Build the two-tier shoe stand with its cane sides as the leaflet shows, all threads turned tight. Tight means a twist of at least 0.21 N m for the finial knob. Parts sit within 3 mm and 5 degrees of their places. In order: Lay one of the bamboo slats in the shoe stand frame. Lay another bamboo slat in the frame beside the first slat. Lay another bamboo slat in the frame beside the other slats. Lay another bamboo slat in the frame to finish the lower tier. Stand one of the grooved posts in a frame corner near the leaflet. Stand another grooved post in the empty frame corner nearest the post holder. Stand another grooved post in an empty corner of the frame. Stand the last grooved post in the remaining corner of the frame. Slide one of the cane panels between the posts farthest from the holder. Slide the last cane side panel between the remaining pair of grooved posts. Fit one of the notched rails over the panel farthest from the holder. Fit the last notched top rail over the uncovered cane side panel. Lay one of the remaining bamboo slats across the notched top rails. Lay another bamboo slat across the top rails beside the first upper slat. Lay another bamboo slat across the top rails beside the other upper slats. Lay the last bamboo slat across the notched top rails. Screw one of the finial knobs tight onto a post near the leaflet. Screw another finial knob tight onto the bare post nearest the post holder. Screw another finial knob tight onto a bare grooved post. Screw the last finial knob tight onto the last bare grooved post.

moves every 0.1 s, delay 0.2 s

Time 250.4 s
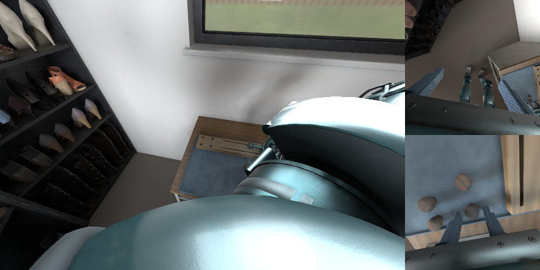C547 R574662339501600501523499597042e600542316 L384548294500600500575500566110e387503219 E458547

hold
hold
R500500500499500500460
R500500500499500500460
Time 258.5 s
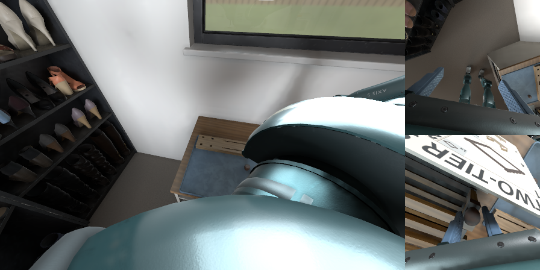C547 R615619343500600500422500437037e607511291 L384548294500600500575500566110e388503220 E458547

R500500501501441500500
R500500501501441500500e506511489
R500500500500440500500
R500500499500440500500
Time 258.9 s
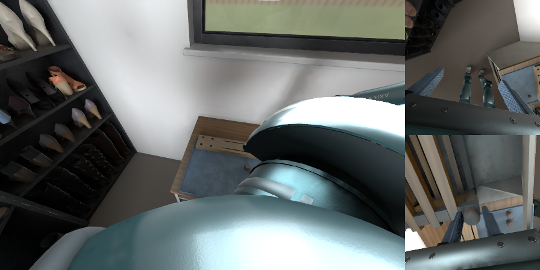C547 R615619343500600500499500400037e610515287 L384548294500600499575500566110e388503220 E458547

R500500500500440500500e504509492
R500500500500441500500
R500500500500441500500
R500500500500440501500e503508494
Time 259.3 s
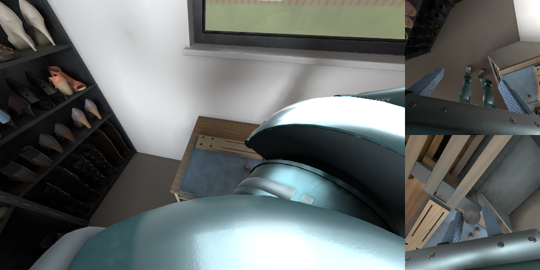C547 R615619343501600500578499437037e611519284 L384548294500600500575500566110e388502220 E458547

R500500500500440501500
R500500500501441500500e503509493
R500500500501441500500
R500500501500440500500e502507496
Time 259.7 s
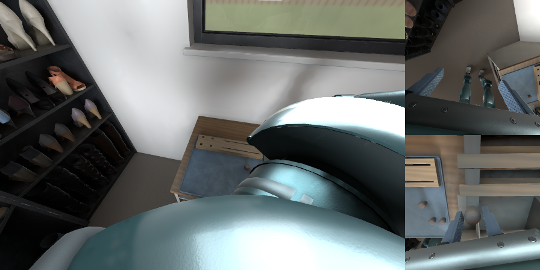C547 R615619343500600500598500521037e613522281 L384548294500600500575500566110e388502220 E458547

R501500500500441500500
R500500500500441500500e502507495
R500500500500440500500
R500500500500440500500
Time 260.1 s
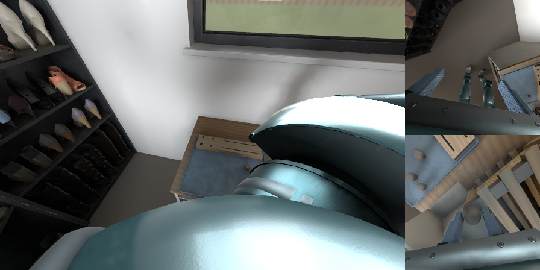C547 R615619343501600500545500589037e613525279 L384548294500600500575500566110e388502220 E458547

R500500500500441500500e501505497
R500499500500445501463
R500500500500466501500
R500500501500488500500
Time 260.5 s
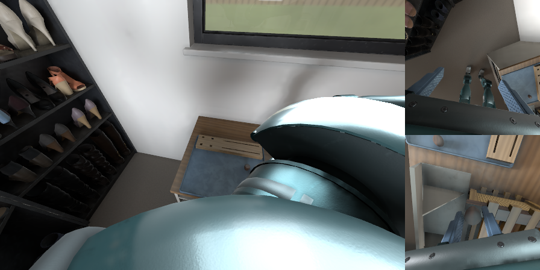C547 R615619343500600500461500592035e614527278 L384548294500600499575500566110e388502220 E458547

hold
R500500500500504500500
R500501500500525500500e500500500
R500501500500547500500
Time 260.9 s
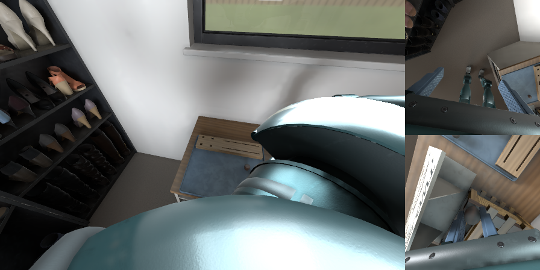C547 R615619343500600500453500588028e614527278 L384548294500600500575500566110e388502220 E458547

R500501500500557500500e499496503
R500501500500559500500e499496503
R500501500500559500500e499495502
R500501500500560500500e499496503
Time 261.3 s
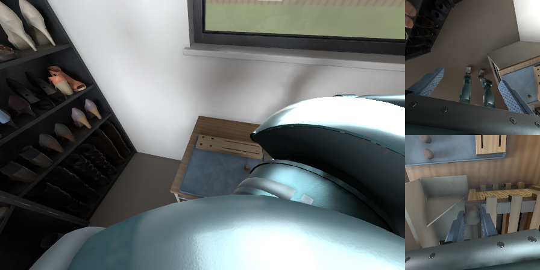C547 R615619343500600500529500596028e614525279 L384548294500600500575500566110e388502220 E458547

R500501500499560500500
R500501500499559500500e498493505
R500501499499559499500e498493505
R500501499499560499500
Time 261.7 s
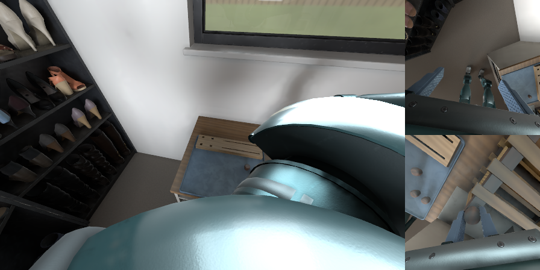C547 R615619343500600500593500538028e613523281 L384548294500600500575500566110e388502220 E458547

R500501500500560500500e498494505
R500501500500559500500
R500501499499559500500e497493506
R500501499499560500500
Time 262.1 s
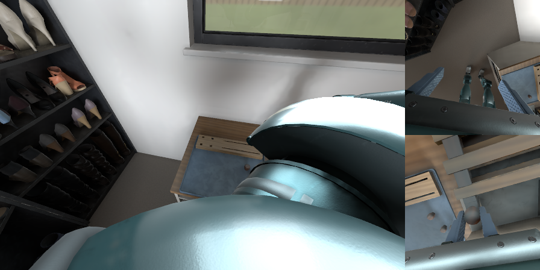C547 R615619343500600500582500442028e612520283 L384548294500600500575500566110e388503220 E458547

R500501499499560500500e497493506
R500501500499559500500
R500502499499559500500
R500502499499560500500e495491511
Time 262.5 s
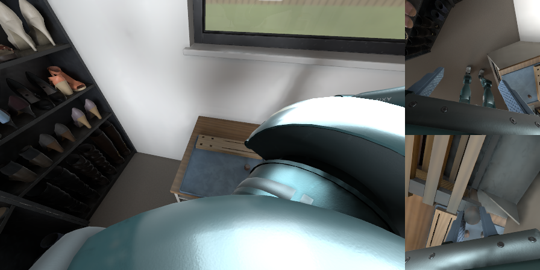C547 R615619343500600501518501402028e610516285 L384548294500600500575500566110e388502220 E458547

R500502499498560500500
R501502499498560500500e494492512
R500501499498559500500
R500501499499555500510e493492511
